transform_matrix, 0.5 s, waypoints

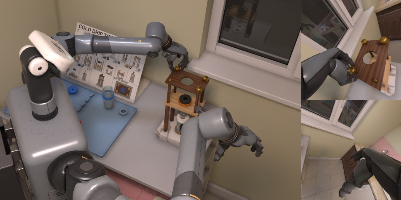R 542 -223 1337, 0 0 -100, 100 0 0, 96, tips 17 -13 122, 29 106 123, 6 107 125, -18 107 121. L 650 354 1162, -1 0 -100, -100 0 1, 27, tips 18 -25 123, 26 -70 125, 6 -68 124, -13 -42 58. Base. Camera -14 -780 2315, 30 62 -72, 91 -40 3
right matrix: 0.001 1.000 0.000 0.542 1.000 -0.001 0.000 -0.223 0.000 0.000 -1.000 1.337; gripper: 0.096; thumb: 0.017 -0.013 0.122; index: 0.029 0.106 0.123; middle: 0.006 0.107 0.125; ring: -0.018 0.107 0.121
left matrix: 0.003 -1.000 -0.009 0.650 -1.000 -0.003 0.002 0.354 -0.002 0.009 -1.000 1.162; gripper: 0.027; thumb: 0.018 -0.025 0.123; index: 0.026 -0.070 0.125; middle: 0.006 -0.068 0.124; ring: -0.013 -0.042 0.058
base: 0.000 0.000 0.000

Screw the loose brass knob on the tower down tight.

right matrix: 0.001 1.000 0.000 0.542 1.000 -0.001 0.000 -0.224 0.000 0.000 -1.000 1.337
left matrix: 0.828 -0.561 0.005 0.652 -0.561 -0.828 -0.002 0.353 0.005 -0.001 -1.000 1.162; thumb: 0.017 -0.025 0.123; index: 0.026 -0.069 0.125; ring: -0.013 -0.041 0.067
